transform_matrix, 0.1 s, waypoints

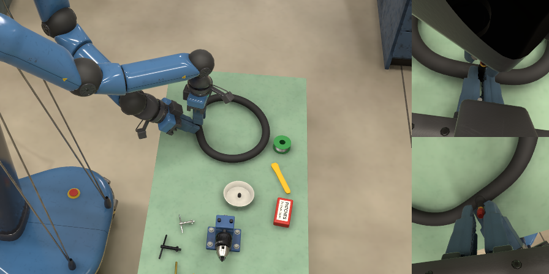R 570 32 71, 0 0 -100, -17 -99 0, 15. L 552 27 32, 73 23 -64, 29 -96 0, 8. Base. Camera 702 -1270 1599, -5 63 -78, 99 11 2
right matrix: 0.985 -0.171 0.003 0.570 -0.171 -0.985 0.001 0.032 0.002 -0.002 -1.000 0.071; gripper: 0.015
left matrix: 0.613 0.293 0.734 0.552 0.188 -0.956 0.225 0.027 0.767 0.000 -0.641 0.032; gripper: 0.008
base: 0.000 0.000 0.000

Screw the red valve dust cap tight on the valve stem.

right matrix: 0.985 -0.173 0.003 0.570 -0.173 -0.985 0.002 0.032 0.003 -0.002 -1.000 0.071; gripper: 0.010
left matrix: 0.618 0.287 0.732 0.551 0.182 -0.958 0.222 0.027 0.765 -0.004 -0.644 0.032; gripper: 0.000
